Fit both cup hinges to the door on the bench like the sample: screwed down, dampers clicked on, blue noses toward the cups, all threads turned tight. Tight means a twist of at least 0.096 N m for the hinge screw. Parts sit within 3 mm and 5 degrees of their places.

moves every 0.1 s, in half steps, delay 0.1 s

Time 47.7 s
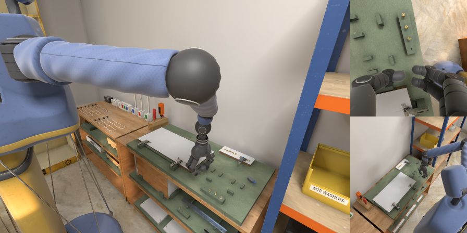C523 R532661433499600499413498451013t500482659i515517660m485517660e506518348

R543508425503496497500
R527522446
R514526471
R504532491
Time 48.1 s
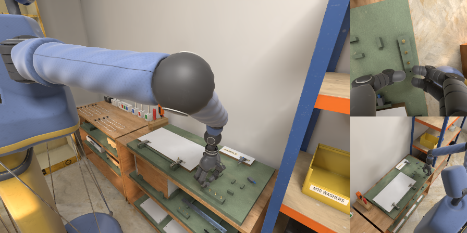C523 R540665419500600500414500449013t500482659i515517660m485517660e500519337

R499532497
R497518501
hold
hold
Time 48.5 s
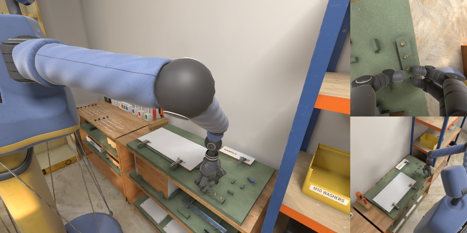C523 R540671418500600500414500449013t500482659i515517660m485517660e501522338

R497496501
hold
R497498501
hold
